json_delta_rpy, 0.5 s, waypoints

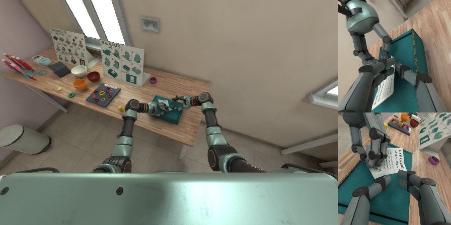R 599 -29 101, 30 77 -56, 93 -9 36, 13, tips 0 -16 145, 12 15 146, -12 15 147. L 553 19 98, 28 -79 -54, -65 26 -72, 0, tips 0 7 145, 12 -6 145, -12 -6 146. Base. Head 0 57. Camera 123 0 738, 54 0 -84, 0 -100 0

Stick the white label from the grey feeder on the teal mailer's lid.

{"right": {"position": {"x": -3.8, "y": -17.1, "z": 1.9}, "thumb": {"thumb_x": 0.0, "thumb_y": -0.1, "thumb_z": -0.1}, "index": {"index_x": 0.0, "index_y": 0.6, "index_z": -0.2}, "middle": {"middle_x": 0.0, "middle_y": -0.1, "middle_z": -0.5}}, "left": {"position": {"x": 0.4, "y": -0.1, "z": 14.2}, "rotation": {"roll": -0.9, "pitch": -4.5, "yaw": -2.2}, "thumb": {"thumb_x": 0.0, "thumb_y": -10.8, "thumb_z": -5.0}, "index": {"index_x": 0.0, "index_y": 7.0, "index_z": -2.9}, "middle": {"middle_x": 0.0, "middle_y": 8.0, "middle_z": -3.8}}, "base": {"forward": 0.1, "left": 0.1, "turn_left": 0.0}}
